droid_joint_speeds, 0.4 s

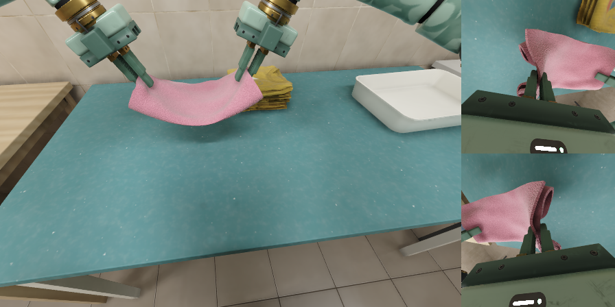R joints 127 28 -93 72 151 -100 77, 630 -100 205, 1 40 -92, -2 -92 -40, 11. L joints 123 29 -86 70 150 -107 78, 634 119 206, 0 -40 -92, -2 -92 40, 8. Torso joints 152. Base. Head -9 49. Camera 234 -11 399, 65 -10 -75, -15 -99 0

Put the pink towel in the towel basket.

[0.00, 0.00, 0.00, 0.01, 0.00, 0.00, 0.00, 0.95, 0.00, 0.00, 0.00, 0.00, 0.00, 0.00, 0.00, 0.96, 0.000, 0.031, -0.273, 0.001, 0.00, 0.00]
